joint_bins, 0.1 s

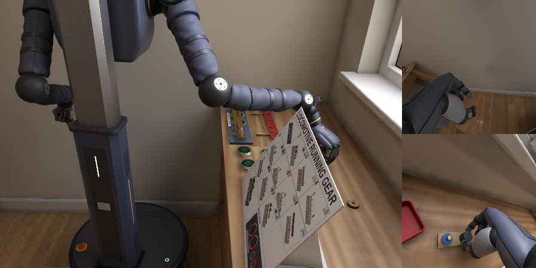R joints -42 25 60 79 14 -61 68, -9 -751 792, 1 0 -100, -43 -90 0, 9, tips 15 29 124, 15 62 125, 7 43 70, -10 40 62, -21 40 56. L joints -46 -8 11 114 -27 -39 50, 204 317 706, 0 0 -100, -70 -72 0, 10, tips 15 -29 124, 15 -64 126, 6 -44 74, -10 -40 66, -22 -39 59. Torso joints 780. Base. Camera -1017 -492 1418, 86 14 -49, 17 -99 1

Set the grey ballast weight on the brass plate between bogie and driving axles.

128 128 128 128 128 128 128 0 128 128 128 128 128 128 128 128 127 128 128 127 128 128 128 128 128 128 128 128 128 128 27 128 128 128 128 128 128 128 128 128 128 128 128 128 128 128 128 128 128 128
